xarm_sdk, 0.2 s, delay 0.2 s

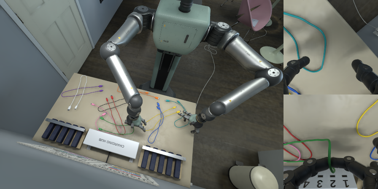R 647 -119 82, 11 2 -99, -11 99 1, 0, tips 0 -10 130, 23 77 145, 0 6 131, -23 78 145. L 535 258 53, 6 -10 -99, 76 65 -2, 73, tips 0 46 145, 23 -102 130, 0 -44 147, -23 -102 129. Base. Camera 858 -48 966, -46 -8 -89, -26 96 5
right.set_servo_cartesian([646.8, -119.4, 81.9, 179.3, 6.5, -174.0])
right.set_gripper_position(0)
right.move_thumb(0.0, -9.5, 129.6)
right.move_index(23.0, 77.0, 144.9)
right.move_middle(0.0, 5.5, 131.1)
right.move_ring(-23.0, 77.7, 145.0)
left.set_servo_cartesian([534.6, 257.5, 53.2, -178.9, 6.7, 130.9])
left.set_gripper_position(490)
left.move_thumb(0.0, 46.1, 145.0)
left.move_index(23.0, -102.2, 129.6)
left.move_middle(0.0, -44.2, 146.7)
left.move_ring(-23.0, -102.4, 128.8)
base.move(0.0, 0.0, 0.0)

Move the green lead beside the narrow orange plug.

right.set_servo_cartesian([651.5, -161.5, 125.8, 179.4, 6.4, -174.0])
right.move_thumb(0.0, -2.7, 125.1)
right.move_index(23.0, 77.8, 144.7)
right.move_middle(0.0, -5.7, 124.8)
right.move_ring(-23.0, 77.8, 144.9)
left.set_servo_cartesian([534.5, 257.6, 53.3, -179.0, 6.7, 130.9])
left.move_thumb(0.0, 46.3, 145.1)
left.move_index(23.0, -103.5, 128.4)
left.move_middle(0.0, -44.1, 146.8)
left.move_ring(-23.0, -102.7, 128.7)
